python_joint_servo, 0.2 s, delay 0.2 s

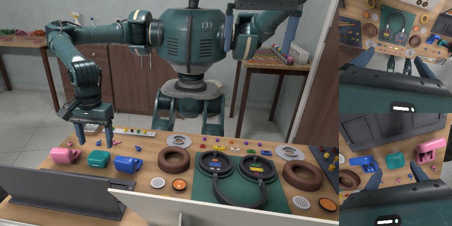R joints 95 43 -103 89 -86 81 -134, 513 -228 880, 0 0 -100, -1 -100 0, 76. L joints 136 26 -118 72 -50 99 -141, 494 175 1168, 0 0 -100, 0 -100 0, 110. Torso joints 342. Base. Camera 1017 75 1268, -87 -15 -47, -17 99 1
right.servo_j([1.661, 0.746, -1.793, 1.553, -1.503, 1.413, -2.340])
right.gripper.move(0.076)
left.servo_j([2.376, 0.452, -2.061, 1.259, -0.877, 1.724, -2.461])
left.gripper.move(0.110)
torso.move(0.342)
base.move(0.000, 0.000, 0.000)

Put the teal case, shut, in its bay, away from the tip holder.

right.servo_j([1.599, 0.733, -1.810, 1.535, -1.544, 1.352, -2.329])
left.servo_j([2.377, 0.452, -2.061, 1.260, -0.877, 1.724, -2.461])
